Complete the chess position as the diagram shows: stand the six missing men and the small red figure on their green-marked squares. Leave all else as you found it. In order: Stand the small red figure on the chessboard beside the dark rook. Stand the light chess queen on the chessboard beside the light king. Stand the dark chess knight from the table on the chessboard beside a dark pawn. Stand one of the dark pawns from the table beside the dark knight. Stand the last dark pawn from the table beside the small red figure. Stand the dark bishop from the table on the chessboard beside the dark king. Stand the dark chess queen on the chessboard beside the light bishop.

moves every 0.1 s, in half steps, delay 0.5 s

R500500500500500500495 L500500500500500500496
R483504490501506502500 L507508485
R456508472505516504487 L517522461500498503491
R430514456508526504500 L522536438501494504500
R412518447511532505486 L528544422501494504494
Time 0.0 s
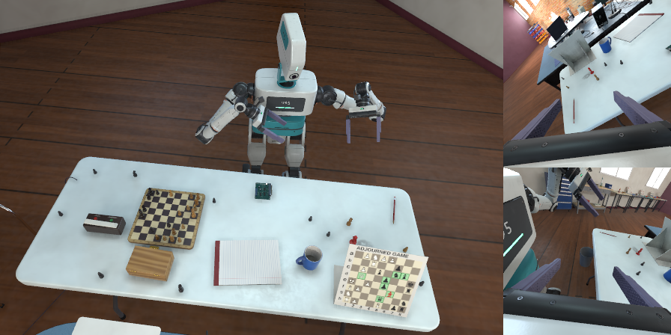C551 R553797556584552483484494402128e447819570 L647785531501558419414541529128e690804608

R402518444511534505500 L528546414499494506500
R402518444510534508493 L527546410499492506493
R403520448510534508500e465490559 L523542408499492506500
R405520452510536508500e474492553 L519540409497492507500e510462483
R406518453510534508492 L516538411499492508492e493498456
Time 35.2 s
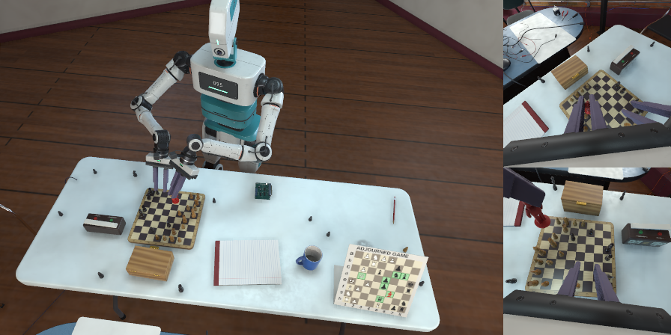C551 R400824481492587452401500517033e368776578 L421800455460580456426500567013e518771497

R423498571500504500500 L461582528501506502500e475512520
R423502571 L477580516e485508513
R422506570500502500500 L492564506e494508509
R434526559500502500500 L500546500e500512510
R454558542500502500500 L502532499
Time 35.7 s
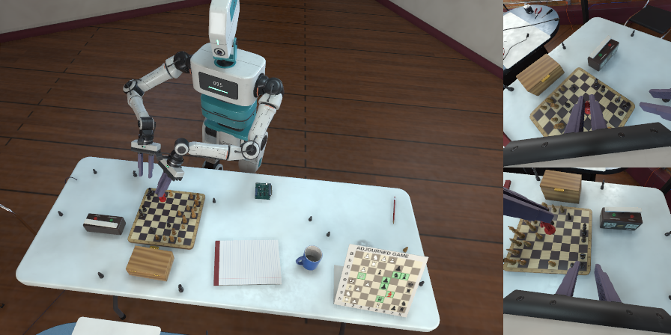C551 R378824501491587451402500519037e355770603 L401818469455580461435501576013e505775504

R474574526500502500506 L500520500
R488564511
R500542503
R500518500501500502497
hold
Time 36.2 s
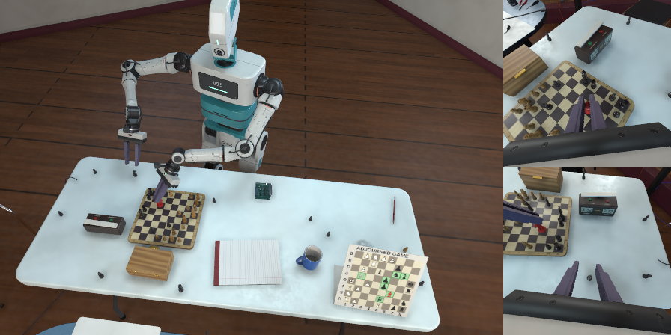C551 R358826520489586451402500521041e350756626 L395836473454580463438500578013e501778508

hold
R500498500500500500507
hold
hold
hold
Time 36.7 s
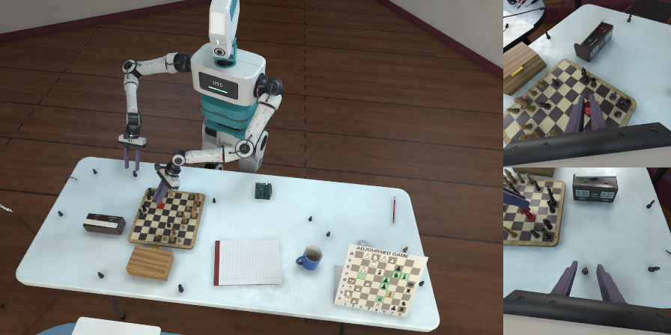C551 R354840523489586451402500522047e351759627 L395839473453580463438500578013e501779509

hold
hold
hold
R500500497
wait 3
R500524500
R502548499
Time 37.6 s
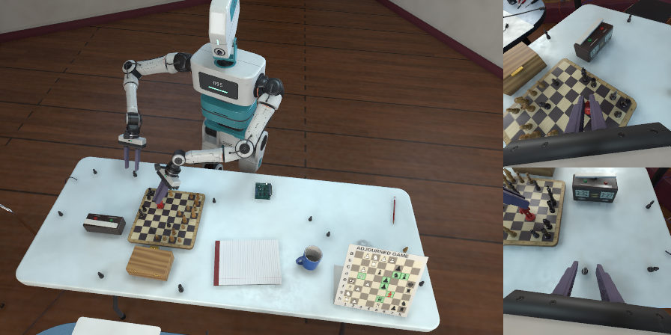C551 R354840523489586451402500522044e351759628 L395839473453580463438500578013e501779509

R503552500
R503544500
R502534499
R500524500
R500514500
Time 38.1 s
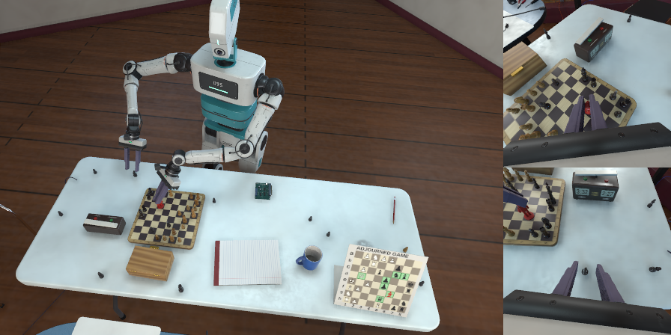C551 R354843523489587451402500522044e351760627 L395839473453580463438500578013e501779509

hold
hold
R500498500500500500460
R500498500500500500460
R500500500500500500460
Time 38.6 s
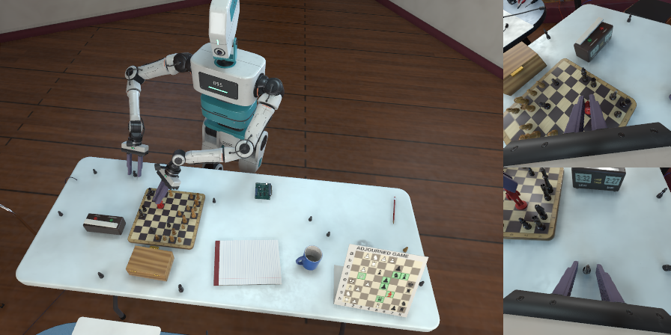C551 R355853523489587451402500522044e353766625 L395839473453580463438500578013e501779509

hold
R500500500500500500477
hold
R499498498
R499482498
R500462500
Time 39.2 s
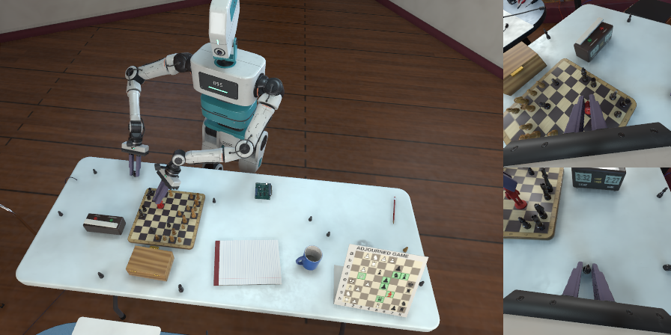C551 R355853523489586451402500522019e353766625 L395839473453580463438500578013e501779509

R500448500
R500446500
R500454500
R500466500
R500484500
hold
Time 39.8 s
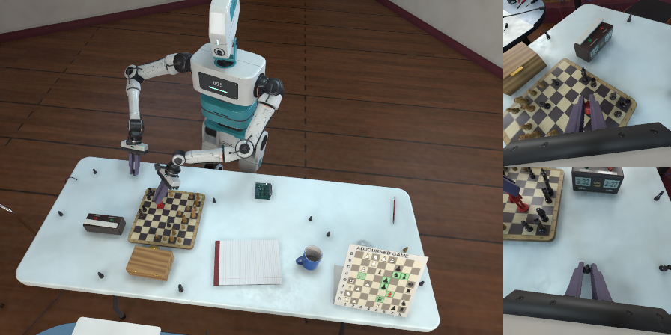C551 R355849523489586451402500522018e352764626 L395839473453580463438500578013e501779509

R499500498
hold
L502504499500502500518
hold
hold
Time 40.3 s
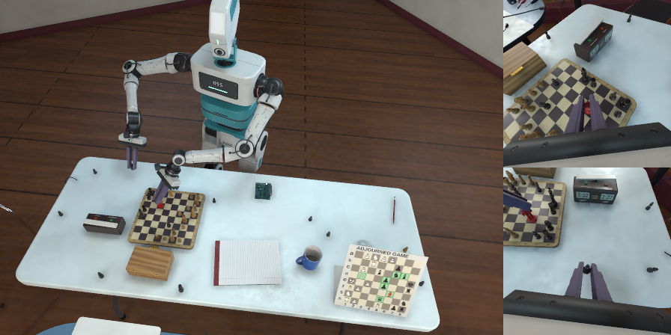C551 R355838523489586451402500522018e351759628 L395839473453580463438500578013e501779509

hold
hold
hold
R502500496 L500494500
R513498474 L500470500
R526496447 L507446500
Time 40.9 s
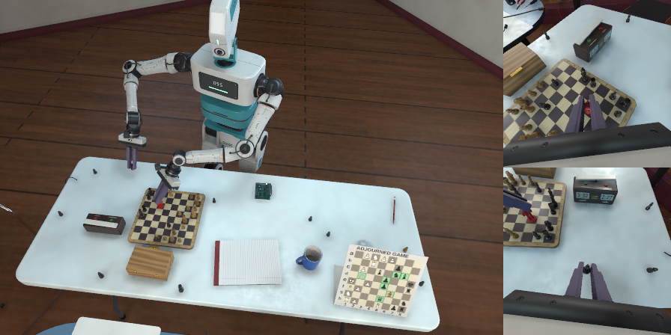C551 R355838523489586451402500522018e351759627 L395839473453580463438500579013e501779508

R540494425 L532436504502498499505
R548492412500498500500 L561442511502498496504
R552492407 L584464515502500496500
R551492406 L596488515504500495500
R551492406498498501500e529524406 L602500516504500495500
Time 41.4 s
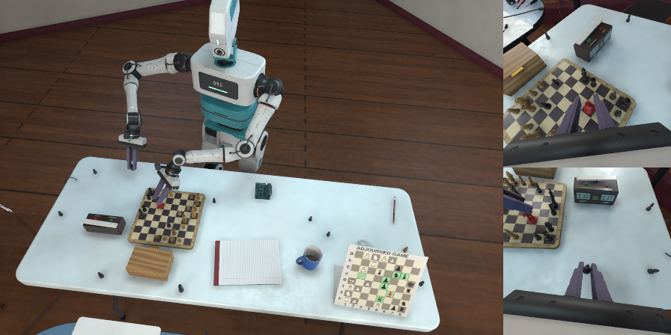C551 R356838521489586451402500522018e351761626 L396837473453580463438500579031e502778508

R549492407 L601500519504500495504
R551492408500498500500 L601502519505500494500
R552492407 L603502518505500494506
R551492406498498501500 L603502518
R549492407497498500500 L601502519505500497503
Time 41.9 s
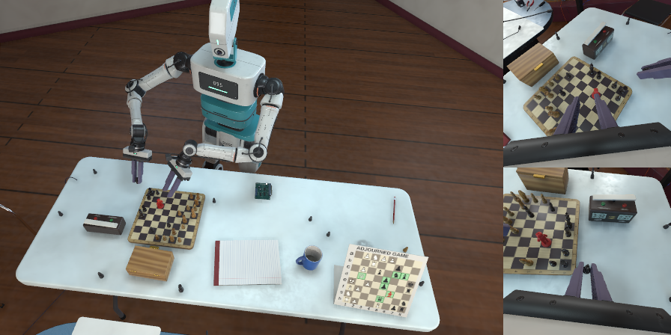C551 R369836497490587451402500521018e357774603 L413824476455582464438500578035e518778501

R549492407497498500500 L600508518505500494500
R549500410 L595520517505500494500
R541528422 L572548513
R532554441498498501500 L545572508
R517562469 L520570503
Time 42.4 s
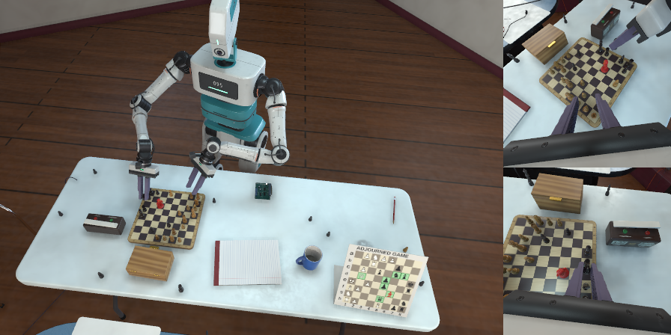C551 R383834471490587451402500519018e369777576 L441824481458584466438500578041e544778500

R502556489 L506550501
R496544501 L501526502
R498530501
L500502500
R501504502
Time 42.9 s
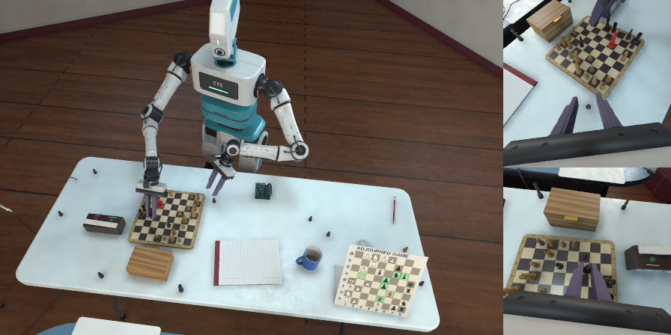C551 R395839449491587451401500517018e389774556 L462833484460586469438500578044e564777506

hold
hold
L500518500499500498495e496500498
L500536500499500498492
L500538500
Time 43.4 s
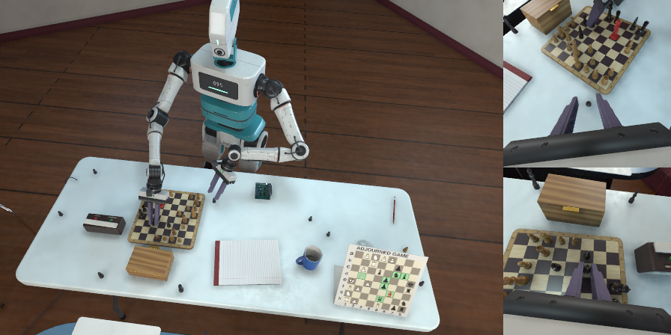C551 R395849447491586450401500517018e394776554 L463840485461587469438500578044e565779508

L500532500
L500524500
L500520500
L500512500
hold
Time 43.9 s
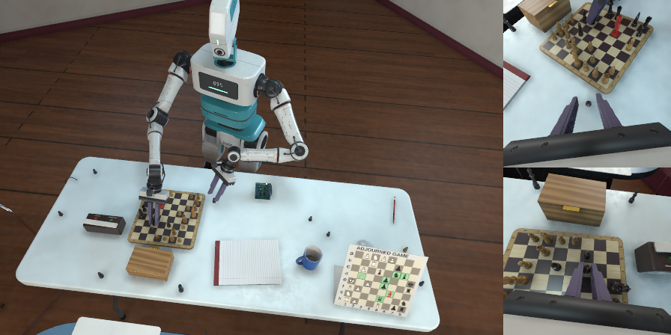C551 R395849447491586450401500517018e393776554 L463844485461587469438501578044e564780508

hold
L500498500500500500464
hold
hold
hold
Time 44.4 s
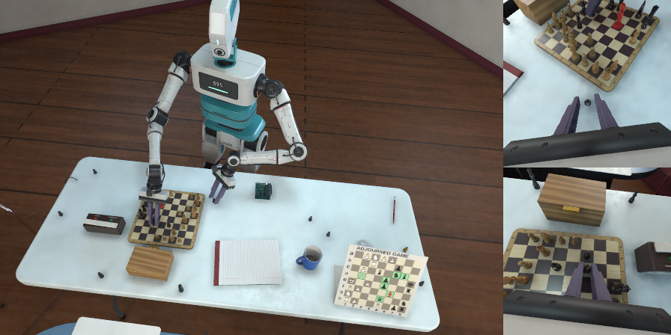C551 R395849447491586450401500517018e393776554 L463851485461587469438501578036e564782510

hold
hold
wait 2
L500498500
L500482500
L500462500
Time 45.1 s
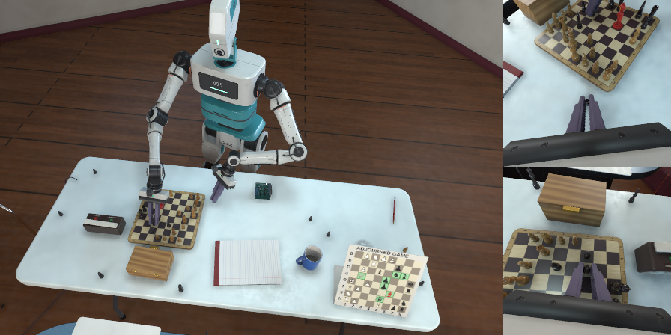C551 R395849447491586450401500517018e393776554 L463851485461587469438501578009e564782510

L500448500
L500446500
L500454500
L500468500
L500482500
hold
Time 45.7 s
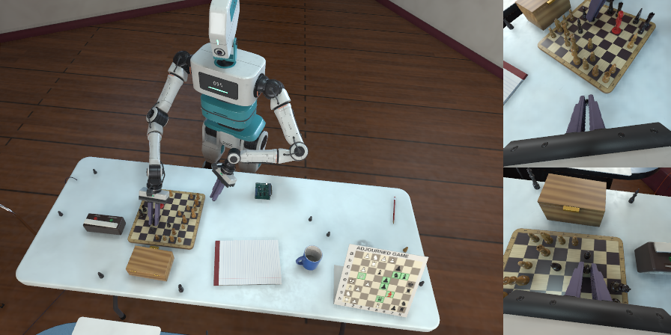C551 R395849447491586450401500517018e393776554 L463845485461587469438501578008e564781509

hold
hold
R500500500500500500515
R500500500500500500511
hold
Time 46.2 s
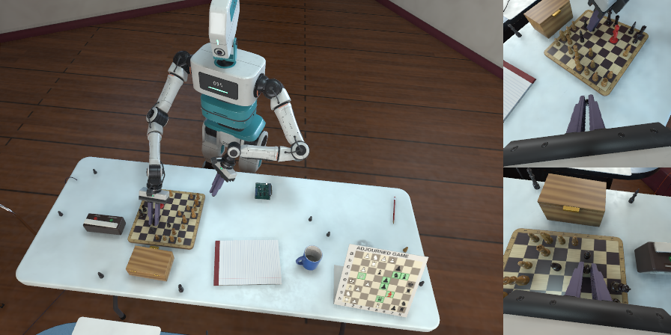C551 R395849447491586450401500517018e393776554 L463836485461587469438501578008e564778507

hold
R500486500 L485496493
R499456498 L463490482
R492430503 L439486469
R483416514 L422484462500498500500
R465424530502504499500 L414482458e413496473
R438452548502508499505 L411480457
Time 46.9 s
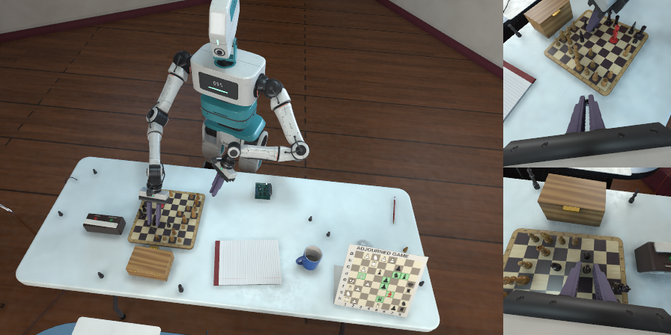C551 R395849447491586450401500517029e393776554 L463836485461587469438501578008e564778507

R423478561500508500503 L410482456
R418492567500508500500 L410482456500498503500
R418496567500510500505 L412484454
R418498567500510500500 L410486456
R418496567500508500503 L411496457498498501500
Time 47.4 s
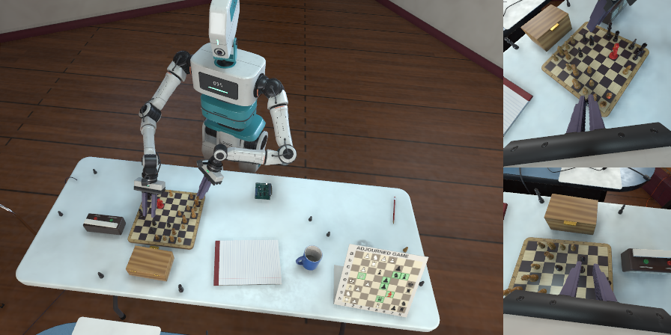C551 R391831451491586450402500518029e383772558 L446832476462587469437500578008e547779501

R418496567502508499500 L414510458
R419496566502508499500 L428534463
R418496565500510500500 L452562473
R418496567500510500503 L474572484
R419494566500508500500 L491562494
